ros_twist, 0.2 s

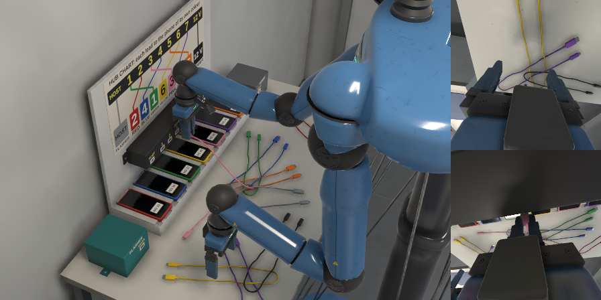R 622 -152 944, 0 0 -100, 0 -100 0, 15. L 331 202 886, 0 0 -100, 0 -100 0, 94. Base. Camera -89 1055 2106, 33 -68 -66, -90 -44 1

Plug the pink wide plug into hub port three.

right_twist: {linear: {x: 0.003, y: 0.000, z: 0.000}, angular: {x: 0.00, y: 0.00, z: 0.00}}
right_gripper: {position: 0.000}
left_twist: {linear: {x: 0.000, y: 0.000, z: 0.000}, angular: {x: 0.00, y: 0.00, z: 0.00}}
left_gripper: {position: 0.094}
cmd_vel: {linear: {x: 0.000, y: 0.000}, angular: {z: 0.00}}
